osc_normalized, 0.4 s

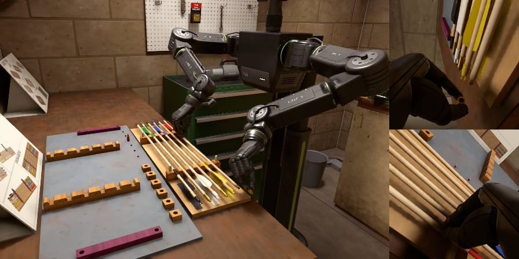R 486 65 48, 1 0 -100, 100 0 1, 0, tips 13 35 104, 19 40 105, 5 36 102, -8 36 48, -18 35 44. L 476 464 52, 10 65 -76, -99 0 -12, 2, tips 12 -27 104, 14 -45 105, 6 -37 57, -8 -35 51, -18 -33 47. Base. Camera 867 956 445, -41 -84 -36, -90 43 1

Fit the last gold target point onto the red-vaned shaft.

[0.003, 0.001, -0.007, 0.000, 0.000, 0.000, 1.00, 0.000, 0.000, 0.000, 0.000, 0.000, 0.000, 0.000, 0.000, 0.000, 0.000, 0.000, 0.000, 0.000, 0.000, 0.000, 0.015, -0.035, -0.051, 0.000, 0.000, 0.000, 1.00, 0.000, 0.000, 0.000, 0.000, 0.000, 0.000, 0.000, 0.000, 0.000, 0.000, 0.000, 0.000, 0.000, 0.000, 0.000, 0.000, 0.000, 0.000]
